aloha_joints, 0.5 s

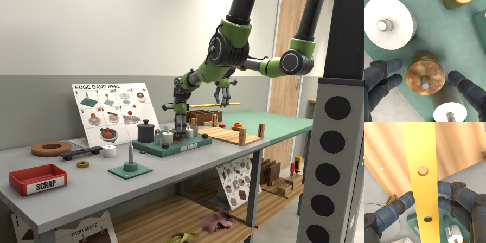R joints 11 3 94 -9 -57 -166, 540 -321 181, 0 0 -100, -93 37 0, 23, tips 0 -20 144, 12 21 146, -12 21 146. L joints -25 16 57 13 -34 161, 555 -12 70, 0 0 -100, 81 -59 0, 60, tips 0 39 145, 12 -38 146, -12 -37 146. Torso joints 837. Base. Camera -314 972 380, 64 -74 -19, -75 -66 5
[-0.431, 0.282, 0.996, 0.222, -0.598, 2.805, 0.47, 0.000, 0.039, 0.145, 0.012, -0.038, 0.146, -0.012, -0.037, 0.146, 0.184, 0.046, 1.634, -0.154, -0.997, -2.904, 0.18, 0.000, -0.020, 0.144, 0.012, 0.021, 0.146, -0.012, 0.021, 0.146, 0.837, 0.000, 0.000, 0.000]

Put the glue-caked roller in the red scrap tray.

[-0.429, 0.279, 1.000, 0.224, -0.600, 2.802, 0.34, 0.000, 0.029, 0.145, 0.012, -0.028, 0.146, -0.012, -0.027, 0.146, 0.183, 0.046, 1.636, -0.153, -0.999, -2.903, 0.07, 0.000, 0.008, 0.131, 0.012, -0.005, 0.135, -0.012, -0.005, 0.135, 0.837, 0.000, 0.000, 0.000]
